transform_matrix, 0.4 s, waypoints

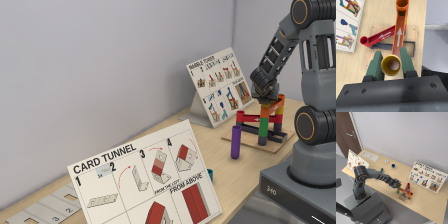R -125 -391 205, -61 -46 -64, -60 80 0, 33. Base. Camera 1011 681 765, -50 -78 -38, -84 54 0
matrix: -0.515 -0.598 -0.614 -0.125 -0.383 0.802 -0.459 -0.391 0.767 -0.001 -0.642 0.205; gripper: 0.033
base: 0.000 0.000 0.000

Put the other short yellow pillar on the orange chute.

matrix: -0.516 -0.598 -0.614 -0.125 -0.383 0.802 -0.459 -0.391 0.766 -0.001 -0.642 0.197; gripper: 0.050
